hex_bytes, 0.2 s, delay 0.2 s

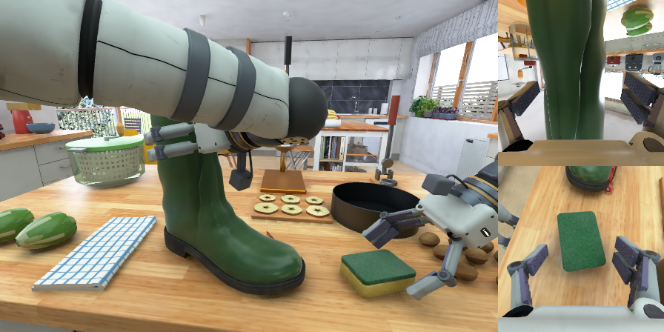R 232 252 329, -67 74 7, -4 -12 99, 100. L -111 71 414, -70 26 67, -69 0 -72, 120. Camera 1187, 0 26 96, 100 0 0

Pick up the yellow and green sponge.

8008008008008008002AC7F7805808800800800000
